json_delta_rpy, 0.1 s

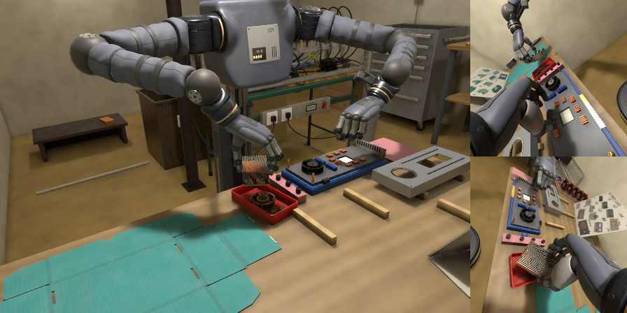R 475 -286 108, -1 1 -100, 52 85 0, 52, tips 15 12 125, 21 79 125, 4 79 125, -12 79 122, -28 75 109. L 474 25 86, -1 -18 -98, 3 98 -18, 10, tips 17 -29 107, 18 -65 108, 7 -44 74, -10 -40 66, -21 -39 59. Base. Camera 1061 -686 468, -78 46 -43, 53 85 -4

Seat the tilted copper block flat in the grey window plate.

{"right": {"grip": 0.38}, "left": {"position": {"x": 0.3, "y": -9.7, "z": -7.0}, "rotation": {"roll": -0.5, "pitch": 0.1, "yaw": 0.2}, "grip": 0.11}}
